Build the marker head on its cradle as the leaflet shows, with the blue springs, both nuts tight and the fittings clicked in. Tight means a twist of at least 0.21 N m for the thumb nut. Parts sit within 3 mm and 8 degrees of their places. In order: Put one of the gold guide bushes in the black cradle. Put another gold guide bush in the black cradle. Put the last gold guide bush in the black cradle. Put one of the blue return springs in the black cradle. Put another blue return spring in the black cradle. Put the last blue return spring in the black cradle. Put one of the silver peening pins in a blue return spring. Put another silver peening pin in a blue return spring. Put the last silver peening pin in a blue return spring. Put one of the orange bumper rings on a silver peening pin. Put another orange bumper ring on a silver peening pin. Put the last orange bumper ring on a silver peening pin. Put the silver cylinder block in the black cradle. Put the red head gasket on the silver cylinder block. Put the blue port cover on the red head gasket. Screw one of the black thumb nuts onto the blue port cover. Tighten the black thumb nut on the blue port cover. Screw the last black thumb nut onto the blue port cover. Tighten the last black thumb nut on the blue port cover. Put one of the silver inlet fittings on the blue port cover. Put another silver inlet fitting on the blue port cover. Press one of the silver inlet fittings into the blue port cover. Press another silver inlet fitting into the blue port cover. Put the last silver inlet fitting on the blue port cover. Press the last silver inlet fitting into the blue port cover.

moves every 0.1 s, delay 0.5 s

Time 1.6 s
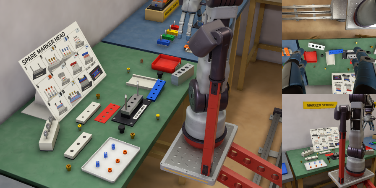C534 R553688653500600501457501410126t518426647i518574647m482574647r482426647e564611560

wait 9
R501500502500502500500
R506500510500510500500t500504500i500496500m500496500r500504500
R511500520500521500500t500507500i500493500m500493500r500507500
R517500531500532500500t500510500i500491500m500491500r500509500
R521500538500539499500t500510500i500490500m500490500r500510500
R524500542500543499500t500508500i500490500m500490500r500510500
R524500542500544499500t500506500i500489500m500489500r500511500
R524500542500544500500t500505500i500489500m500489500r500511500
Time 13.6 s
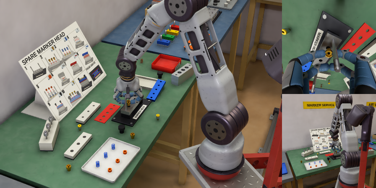C534 R487752616499596529400500496013t518486630i518514631m482507628r482493628e536620560

R500501498498500499500
R500502500492500499500
R499504503484500499500
R499504504480500499500
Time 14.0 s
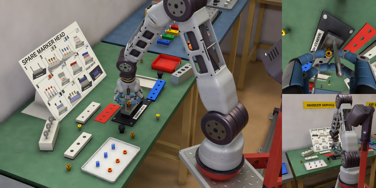C534 R488754616499596529400500496013t518486630i518514631m482507628r482493628e535620561

R499504503481500499500
R499503502488500500500
R499503502
R500503501499500500500
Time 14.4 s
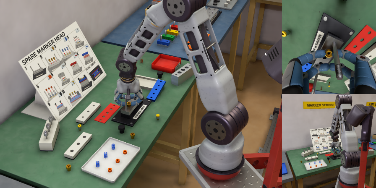C534 R488754616500598522400501496013t518486630i518514631m482507628r482493628e535622564

R500503501
hold
hold
hold
